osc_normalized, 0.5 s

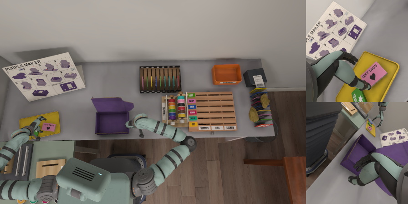R 378 -143 908, -2 -15 -99, 15 98 -15, 26, tips 13 20 104, 17 59 105, 3 58 105. L 402 461 884, -1 0 -100, -99 11 1, 70, tips 12 2 104, 18 -80 105, 3 -80 106. Base. Camera 177 -280 2206, 27 0 -96, -2 -100 -1

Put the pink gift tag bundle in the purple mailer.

[0.002, 0.001, -0.001, 0.000, 0.000, 0.000, 0.34, 0.000, 0.000, 0.000, 0.000, 0.000, 0.000, 0.000, 0.000, 0.000, -0.014, -0.005, -0.397, 0.001, -0.009, -0.013, -0.74, 0.000, 0.000, 0.000, 0.000, 0.000, 0.000, 0.000, 0.000, 0.000, -0.002, 0.000, 0.000]
